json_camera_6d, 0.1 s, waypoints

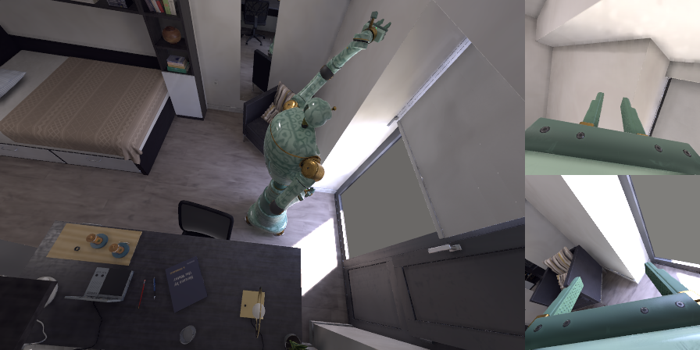R 374 74 1596, 55 -40 73, 61 79 -3, 110. L 642 -794 1044, 74 -62 25, 67 67 -32, 31. Base. Camera 2445, 11 -51 -85
{"right": {"position": [0.374, 0.074, 1.596], "rotation": [0.569, -0.466, -0.678, 0.610, 0.792, -0.032], "gripper": 0.110}, "left": {"position": [0.642, -0.794, 1.044], "rotation": [-0.029, -0.405, -0.914, 0.672, 0.669, -0.318], "gripper": 0.031}, "base": [0.000, 0.000, 0.000]}

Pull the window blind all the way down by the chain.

{"right": {"position": [0.374, 0.074, 1.596], "rotation": [0.568, -0.466, -0.678, 0.610, 0.792, -0.032], "gripper": 0.110}, "left": {"position": [0.642, -0.793, 1.043], "rotation": [-0.023, -0.403, -0.915, 0.671, 0.673, -0.313], "gripper": 0.032}, "base": [0.060, -0.034, 0.013]}
